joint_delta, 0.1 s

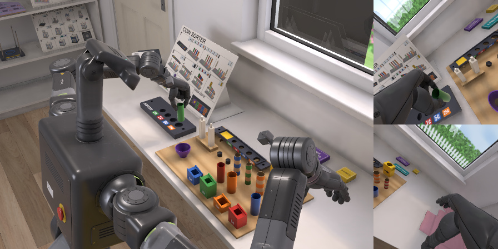R joints 94 85 -50 117 -93 90 -149, 418 -395 274, 0 0 -100, 100 0 0, 96, tips 15 -12 123, 21 106 124, 4 106 125, -13 107 122, -28 104 102. L joints 95 76 -80 114 68 -68 42, 507 349 135, 0 0 -100, -100 0 0, 11, tips 15 -28 124, 16 -63 125, 7 -45 64, -10 -43 56, -22 -42 51. Torso joints 188. Base. Camera -201 -881 985, 43 72 -55, 85 -53 -3

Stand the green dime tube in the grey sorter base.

R500500500500500501500500 L481547510433548547386489t501487496i501513496m500500500r500500500l500500500 B500500500
